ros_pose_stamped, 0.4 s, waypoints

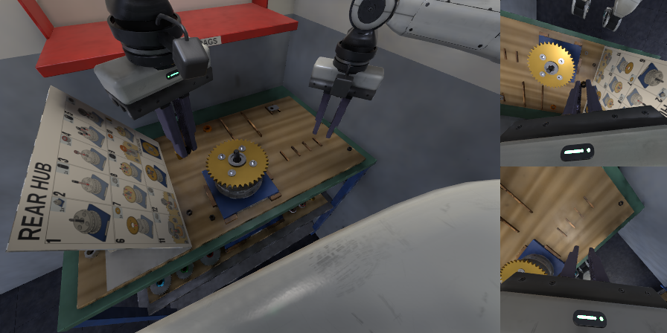R 409 -364 173, 0 0 -100, -76 -65 0, 24. L 416 -17 247, 9 5 -99, -45 89 1, 13. Base. Head -24 52. Camera 139 -30 500, 57 -25 -79, -40 -92 0
right_pose: {position: {x: 0.4086, y: -0.3637, z: 0.1731}, orientation: {x: 0.909, y: -0.418, z: -0.001, w: 0.001}}
right_gripper: {position: 0.0244}
left_pose: {position: {x: 0.4165, y: -0.0168, z: 0.2468}, orientation: {x: -0.233, y: 0.971, z: 0.015, w: 0.048}}
left_gripper: {position: 0.0129}
base: {forward: 0.0000, left: 0.0000, turn_left: 0.000}
head: {pan: -0.415, tilt: 0.904}

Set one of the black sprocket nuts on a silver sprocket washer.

right_pose: {position: {x: 0.4089, y: -0.3629, z: 0.1730}, orientation: {x: 0.909, y: -0.418, z: -0.001, w: 0.001}}
left_pose: {position: {x: 0.4106, y: -0.0797, z: 0.2068}, orientation: {x: -0.495, y: 0.867, z: 0.026, w: 0.044}}
left_gripper: {position: 0.0003}
base: {forward: -0.0001, left: 0.0000, turn_left: 0.000}
head: {pan: -0.413, tilt: 0.904}
